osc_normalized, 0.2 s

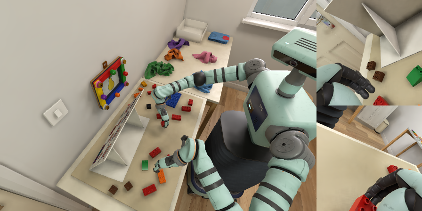R 526 -28 51, 0 0 -100, -48 87 0, 26, tips 13 20 104, 17 59 105, 3 60 105. L 503 285 159, 0 0 -100, -93 -37 0, 41, tips 13 -12 105, 18 -66 106, 4 -67 105. Base. Camera 539 528 868, 4 -65 -76, -99 -14 6

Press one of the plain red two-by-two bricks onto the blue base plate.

[-0.037, -0.254, 0.046, -0.009, 0.004, 0.216, 0.71, 0.002, 0.009, -0.004, 0.000, 0.000, 0.000, 0.000, 0.000, 0.000, -0.001, -0.002, 0.000, 0.000, 0.000, 0.000, -0.02, 0.000, 0.000, 0.000, 0.000, 0.000, 0.000, 0.000, 0.000, 0.000, 0.000, 0.000, 0.000]
